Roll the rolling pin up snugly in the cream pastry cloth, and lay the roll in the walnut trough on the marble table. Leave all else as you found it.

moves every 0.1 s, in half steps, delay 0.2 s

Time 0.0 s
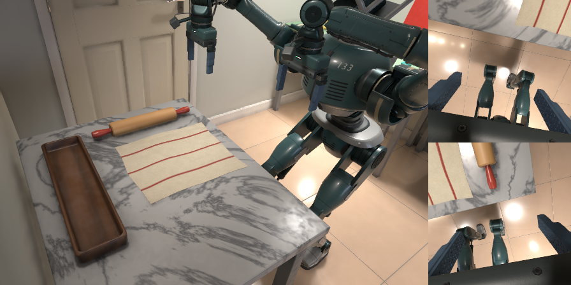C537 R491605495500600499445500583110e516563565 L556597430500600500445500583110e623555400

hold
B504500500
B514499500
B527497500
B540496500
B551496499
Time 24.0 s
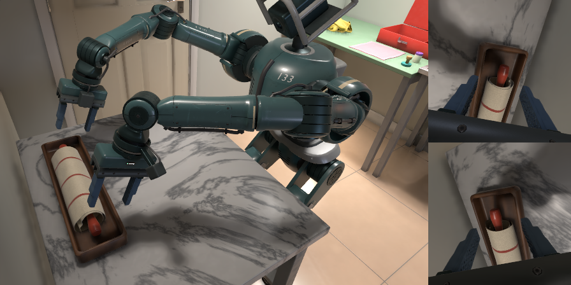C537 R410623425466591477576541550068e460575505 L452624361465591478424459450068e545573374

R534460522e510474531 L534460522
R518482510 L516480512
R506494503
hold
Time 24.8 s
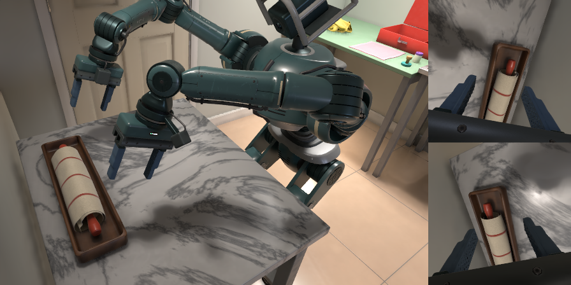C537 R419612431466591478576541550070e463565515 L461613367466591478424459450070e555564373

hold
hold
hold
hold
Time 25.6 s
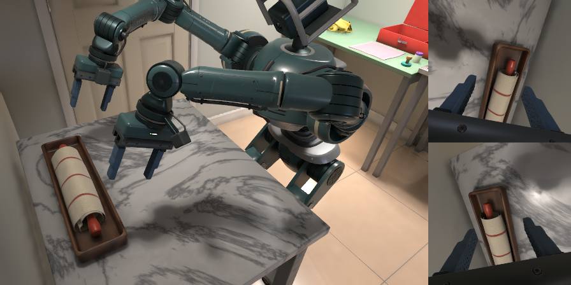C537 R419612431466591478576541550070e463565515 L461613367466591478424459450070e555564373

done
